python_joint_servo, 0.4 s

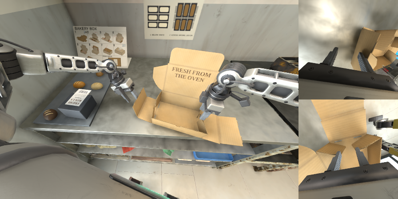R joints 86 35 -97 100 -95 80 -25, 441 -124 89, 1 1 -100, -100 -1 -1, 45. L joints 89 60 -113 96 -64 53 -158, 438 233 53, 0 -47 -88, 0 -88 47, 62. Torso joints 469. Base. Head 19 49. Camera 113 25 479, 62 21 -75, 32 -95 0
right.servo_j([1.502, 0.614, -1.697, 1.750, -1.660, 1.404, -0.432])
right.gripper.move(0.045)
left.servo_j([1.553, 1.053, -1.967, 1.671, -1.122, 0.917, -2.766])
left.gripper.move(0.062)
torso.move(0.469)
base.move(0.000, 0.000, 0.000)
head.move(0.330, 0.852)

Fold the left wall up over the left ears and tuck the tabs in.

right.servo_j([1.485, 0.609, -1.707, 1.739, -1.669, 1.394, -0.435])
left.servo_j([1.429, 1.026, -1.866, 1.639, -0.845, 0.838, -2.967])
